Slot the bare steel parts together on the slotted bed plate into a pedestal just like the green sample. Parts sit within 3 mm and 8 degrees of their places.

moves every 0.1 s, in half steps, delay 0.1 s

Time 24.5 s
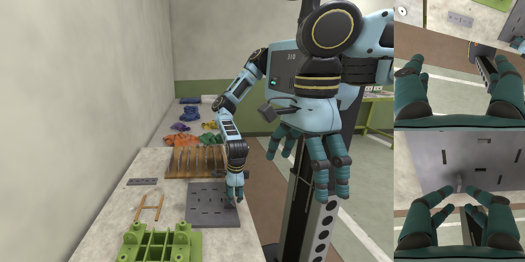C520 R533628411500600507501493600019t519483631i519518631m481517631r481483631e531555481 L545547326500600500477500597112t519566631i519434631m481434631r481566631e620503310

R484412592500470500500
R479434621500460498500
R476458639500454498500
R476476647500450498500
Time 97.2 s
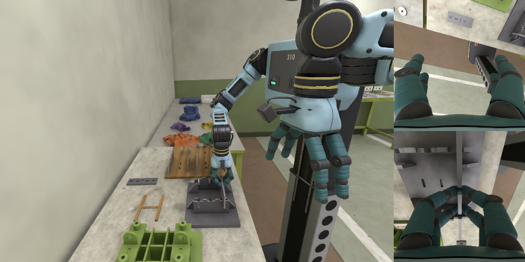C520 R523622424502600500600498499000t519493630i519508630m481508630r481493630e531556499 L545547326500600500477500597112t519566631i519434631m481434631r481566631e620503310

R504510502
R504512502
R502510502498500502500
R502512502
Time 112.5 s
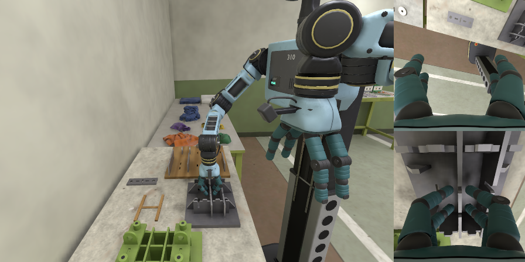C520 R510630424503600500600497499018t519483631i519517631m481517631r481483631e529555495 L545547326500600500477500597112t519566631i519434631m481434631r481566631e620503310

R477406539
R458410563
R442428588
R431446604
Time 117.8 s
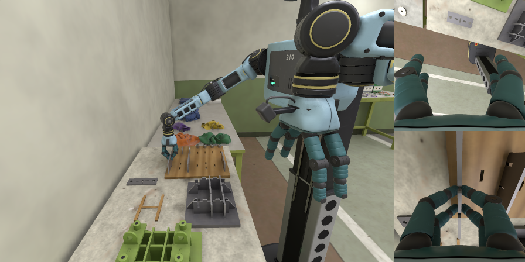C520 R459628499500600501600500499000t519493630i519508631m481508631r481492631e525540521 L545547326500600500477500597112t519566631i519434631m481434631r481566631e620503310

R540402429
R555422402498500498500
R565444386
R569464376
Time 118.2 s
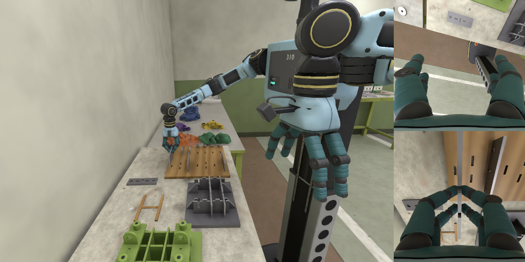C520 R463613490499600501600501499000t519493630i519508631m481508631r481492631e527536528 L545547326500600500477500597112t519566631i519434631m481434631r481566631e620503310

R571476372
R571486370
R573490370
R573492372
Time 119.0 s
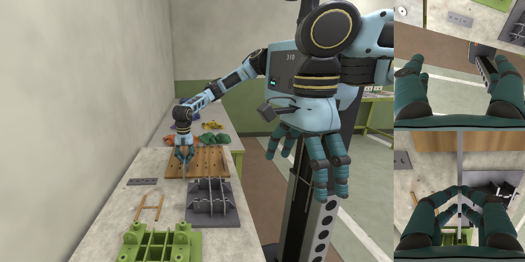C520 R484609449500600500600500499000t519493630i519508631m481508631r481492631e523542515 L545547326500600500477500597112t519566631i519434631m481434631r481566631e620503310

R563506388
R555514406
R544520425
R531522449
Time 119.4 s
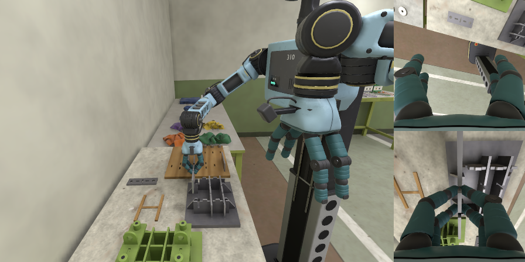C520 R494610431501600500600499499000t519493630i519508631m481508631r481492631e522546502 L545547326500600500477500597112t519566631i519434631m481434631r481566631e620503310

R519522471
R510514490
hold
hold
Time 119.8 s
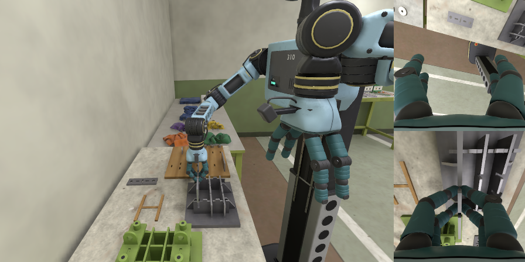C520 R498614424501600500600499499000t519493630i519508631m481508631r481492631e523548496 L545547326500600500477500597112t519566631i519434631m481434631r481566631e620503310

Rt500525484
R502496502
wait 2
R502498500500498500500
R504500500500496502500
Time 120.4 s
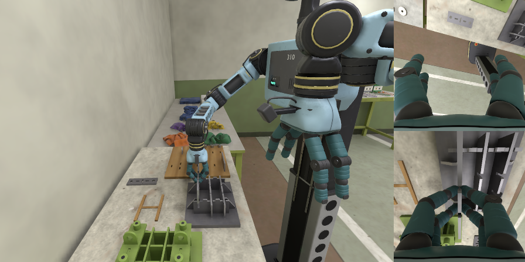C520 R498615424501600500600499499000t519493630i519508631m481508631r481492631e523548495 L545547326500600500477500597112t519566631i519434631m481434631r481566631e620503310

R504504500
R504508502
R502510502500500500500
R502510502
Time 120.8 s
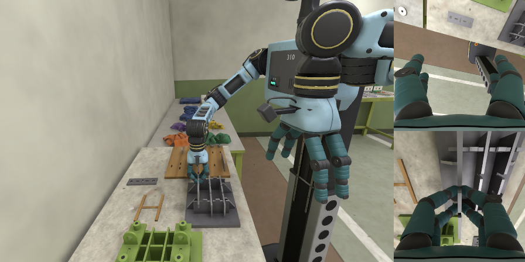C520 R498616423500600500600500501000t519493630i519508631m481508631r481492631e523548495 L545547326500600500477500597112t519566631i519434631m481434631r481566631e620503310

R502510502
R502510502
R502510502
R502510502
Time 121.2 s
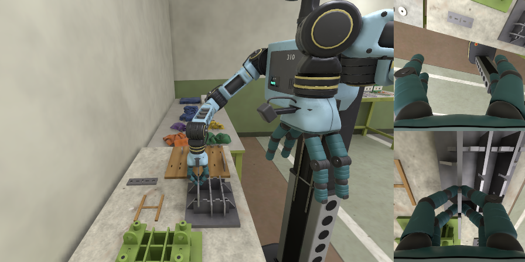C520 R498618423501600500600499500000t519493630i519508631m481508631r481492631e524549494 L545547326500600500477500597112t519566631i519434631m481434631r481566631e620503310

R502510502
R502512502
R502512504
R502510504
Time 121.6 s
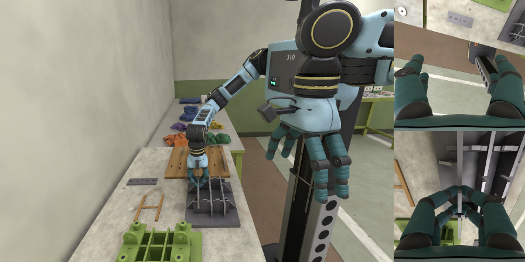C520 R498621423501600500600499500000t519493630i519508631m481508631r481492631e524550494 L545547326500600500477500597112t519566631i519434631m481434631r481566631e620503310

R500510504
R500510502
R500512502
R502510502
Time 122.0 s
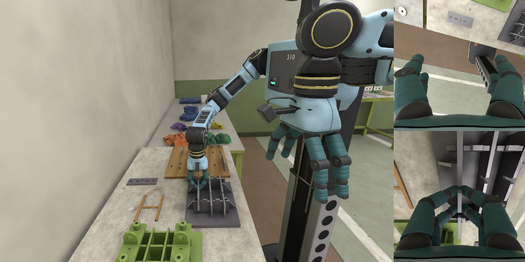C520 R498623423501600500600499500000t519493630i519508631m481508631r481492631e525550493 L545547326500600500477500597112t519566631i519434631m481434631r481566631e620503310

R502510502
R502510502
R502510502
R502510502
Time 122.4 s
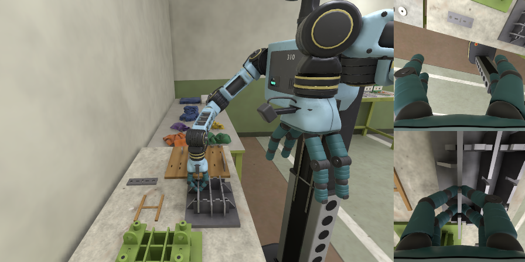C520 R498626423501600500600499500000t519493630i519508631m481508631r481492631e525551492 L545547326500600500477500597112t519566631i519434631m481434631r481566631e620503310

R502512502
R500512502
R502512502t500524485i500462469
R502510502
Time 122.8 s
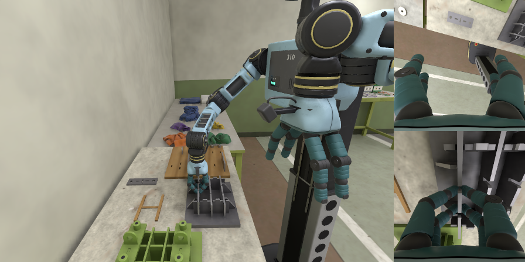C520 R498628423501600500600499500000t519493630i519508631m481508631r481492631e526551491 L545547326500600500477500597112t519566631i519434631m481434631r481566631e620503310

R502510502
R502510502
R502510502
R502510502
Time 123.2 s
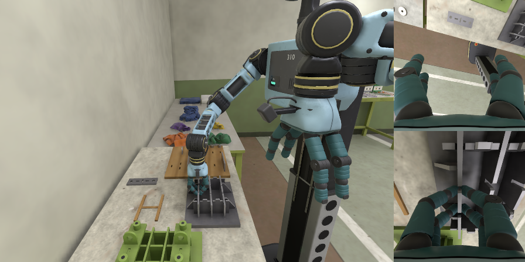C520 R498630423501600500600499500000t519493630i519508631m481508631r481492631e526552491 L545547326500600500477500597112t519566631i519434631m481434631r481566631e620503310

hold
hold
hold
Rt500523486i500463471m500463472r500535474
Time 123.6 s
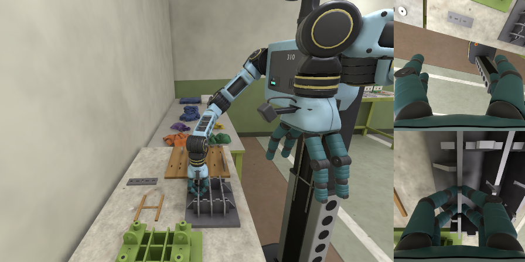C520 R498632423501600500600499500000t519493630i519508631m481508631r481492631e527552490 L545547326500600500477500597112t519566631i519434631m481434631r481566631e620503310

R500502502t500512494i500480489m500480489r500519490
Rt500499500i500501500m500501500r500499500
Rt500498500i500502500m500502500r500498500
R502500502t500496500i500504500m500504500r500496500
Rt500492500i500508500m500508500r500492500
Rt500491500i500508499m500509499r500491500
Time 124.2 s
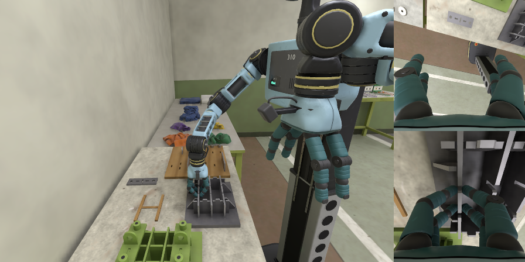C520 R498632423501600500600499500006t519489631i519512631m481511631r481489631e527552490 L546547326500600500477500597112t519566631i519434631m481434631r481566631e620503310

Rt500494500i500505499m500506499r500494500
Rt500498500i500502500m500502500r500498500
R502488504
R500472502
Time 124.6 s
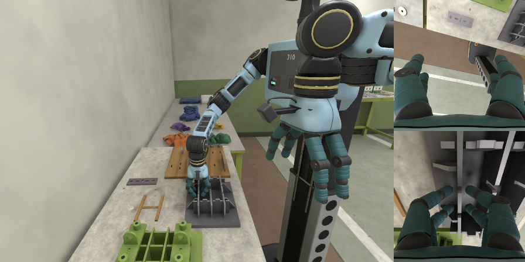C520 R498632423501600500600499500019t519482631i519518631m481518631r481482631e527552490 L545547326500600500477500597112t519566631i519434631m481434631r481566631e620503310

R502448504
R504426508
R513412530
R526410557
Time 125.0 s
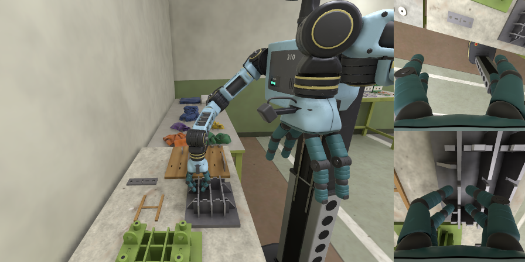C520 R498624424500600500600500500019t519483631i519518631m481518631r481483631e525551493 L545547326500600500477500597112t519566631i519434631m481434631r481566631e620503310

R540424587
R551444609
R557468622
R559484628
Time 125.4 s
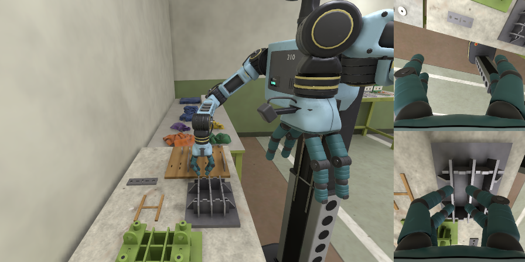C520 R504612436500600499600500500019t519483631i519518631m481517631r481483631e525548507 L545547326500600500477500597112t519566631i519434631m481434631r481566631e620503310

R562496630
R562502630
R564504630502502498500
R564506630
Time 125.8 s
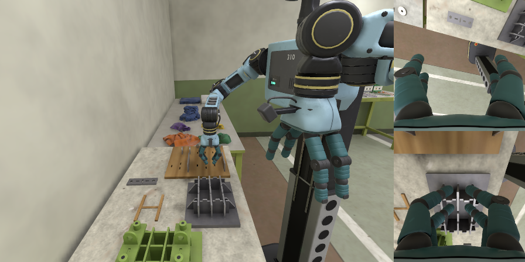C520 R513611456500600499600500500019t519483631i519518631m481517631r481483631e532543527 L545547326500600500477500597112t519566631i519434631m481434631r481566631e620503310

R564508630
R562512630
R561520626
R561530624500500500500
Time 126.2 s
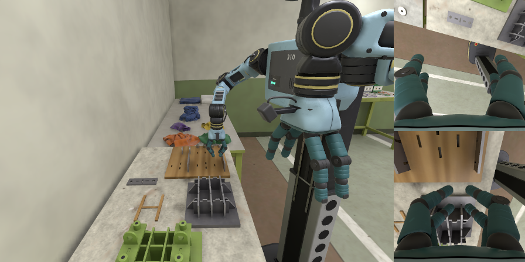C520 R523613477500600500600500499019t519483631i519518631m481517631r481483631e542534544 L545547326500600500477500597112t519566631i519434631m481434631r481566631e620503310

R555546615
R549562601
R538574577
R525580549
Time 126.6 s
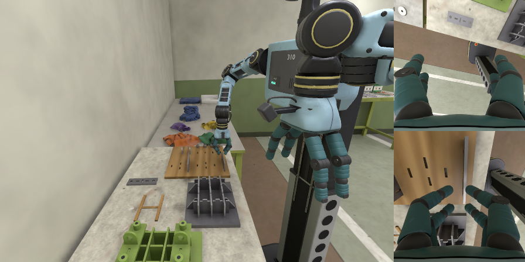C520 R531621494500600499600500499019t519483631i519518631m481517631r481483631e551523553 L546547326500600500477500597112t519566631i519434631m481434631r481566631e620503310

R515574526
R506560510
R504540504
R502522502
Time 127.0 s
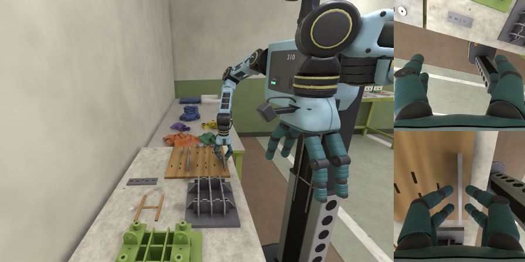C520 R534632498500600500600500499019t519483631i519518631m481517631r481483631e552526553 L545547326500600500477500597112t519566631i519434631m481434631r481566631e619503310

hold
hold
hold
Ri500498500m500498500r500501500
Rt500504500i500494500m500494500r500505500
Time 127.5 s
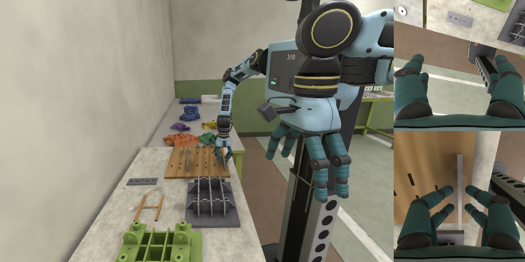C520 R534634499500600500600500499019t519483631i519518631m481517631r481483631e552528552 L545547326500600500477500597112t519566631i519434631m481434631r481566631e619503310

hold
Rt500504500i500494500m500494500r500505500
Rt500504500i500494500m500494500r500505500
Rt500504500i500494500m500494500r500505500
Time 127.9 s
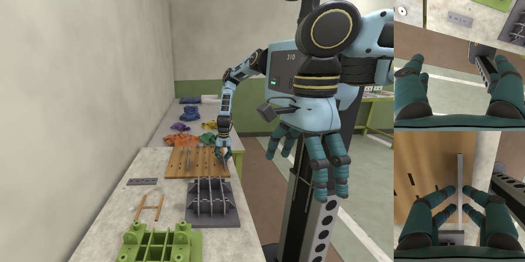C520 R534634499500600500600500499009t519487631i519512631m481512631r481488631e552528552 L545547326500600500477500597112t519566631i519434631m481434631r481566631e619503310

Rt500504500i500494499m500494499r500505500
Rt500504501i500499500m500499500r500501500
Rt500505497i500490495m500489495r500510495
R502500500t500515492i500475485m500475485r500525485
Rt500523485i500463472m500463472r500536474
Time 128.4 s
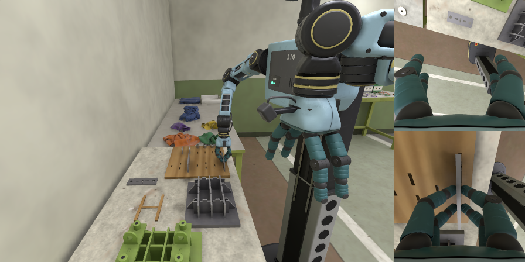C520 R534634499500600500600500499002t519490631i519508631m481508632r481490631e552527552 L545547326500600500477500597112t519566631i519434631m481434631r481566631e619503310

Rt500524485i500462471m500462470r500537472
hold
R502486500m500463471
R502468500
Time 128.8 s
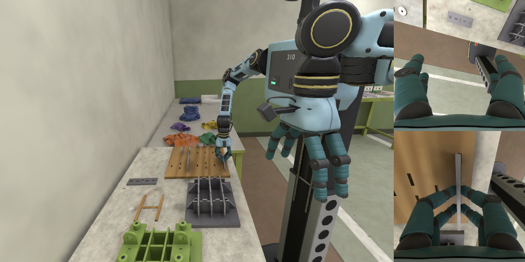C520 R534634499500600500600500499000t519492630i519507631m481507631r481491630e552528552 L545547326500600500477500597112t519566631i519434631m481434631r481566631e619503310

R494442496500498500500
R486418490500492500500
R463406475500482500500
R441410458500470500500
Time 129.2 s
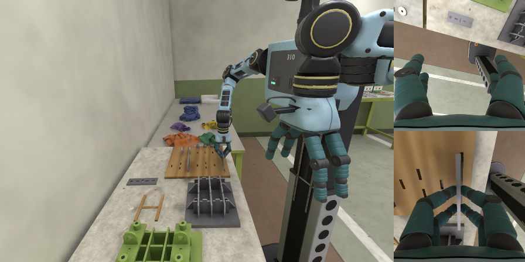C520 R532625498500600500600500501000t519492630i519507631m481507631r481491630e553523554 L545547326500600500477500597112t519566631i519434631m481434631r481566631e619503310

R422426440500458500500
R414446430500452500500e449532465
R416462424500450500500
R422474422500448500500
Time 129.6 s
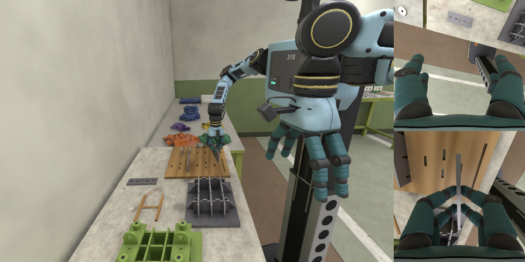C520 R520614489500600500597500523000t519492630i519507631m481507631r481491630e549524552 L545547326500600500477500597112t519566631i519434631m481434631r481566631e619503310

R432482420500448500500
R440486416500448500500
R450488413500448500500
R456490411500448500500
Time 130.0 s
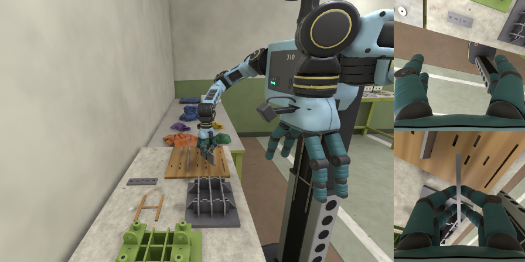C520 R509612476501600500587499550000t519492630i519507631m481507631r481491630e539531543 L545547326500600500477500597112t519566631i519434631m481434631r481566631e620503310

R464490411500448502500
R472490409500448502500
R479490405500448502500
R487490404500448500500
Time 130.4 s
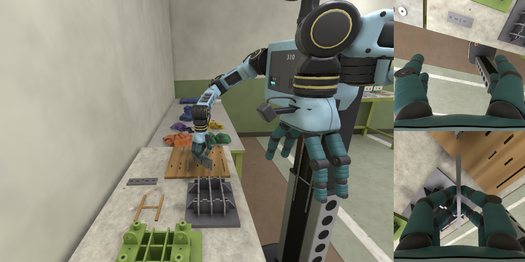C520 R502611462501600501569498572000t519492630i519507631m481507631r481491630e531537532 L545547326500600500477500597112t519566631i519434631m481434631r481566631e620503310

R497490402500448500500
R503490400498448500500
R513490398498448502500
R521492395498448502500
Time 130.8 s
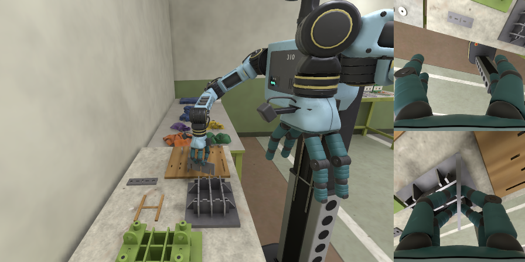C520 R501610446501600502546498589000t519492630i519507631m481507631r481491630e524540519 L545547326500600500477500597112t519566631i519434631m481434631r481566631e620503310

R529494393500450502500
R535498393500450500500
R539506399500454500500
R540512411498458500500
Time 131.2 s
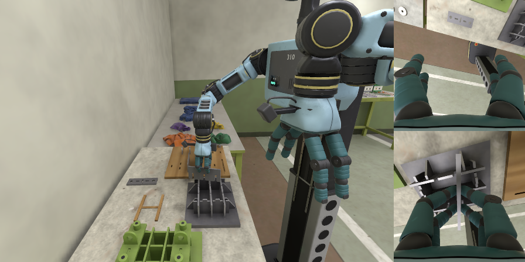C520 R505610429501600502519498598000t519492630i519507631m481507631r481491630e520542504 L545547326500600500477500597112t519566631i519434631m481434631r481566631e620503310

R532520433498468500500
R523522459498478500500
R513518480
R508510494
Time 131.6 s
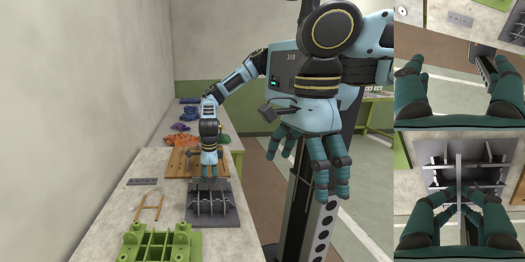C520 R510613418501600502502498600000t519492630i519507631m481507631r481491630e520544492 L545547326500600500477500597112t519566631i519434631m481434631r481566631e620503310

hold
hold
R502498502
hold
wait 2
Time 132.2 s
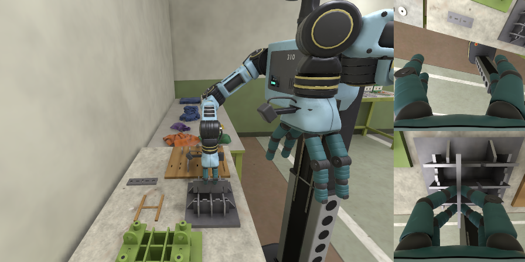C520 R510615417500600502501498600000t519492630i519507631m481507631r481491630e520545491 L545547326500600500477500597112t519566631i519434631m481434631r481566631e620503310

hold
R502496504
hold
R502496504
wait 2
R502498504
R502500506
R502502506498498498500
R502506506
R502508504
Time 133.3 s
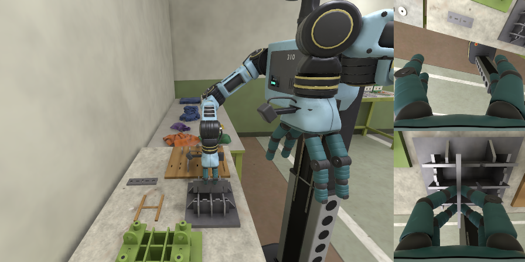C520 R510615417501600502501498600000t519492630i519507631m481507631r481491630e520545491 L545547326500600500477500597112t519566631i519434631m481434631r481566631e620503310

R502510504
R502510502
R500512502
R500512502
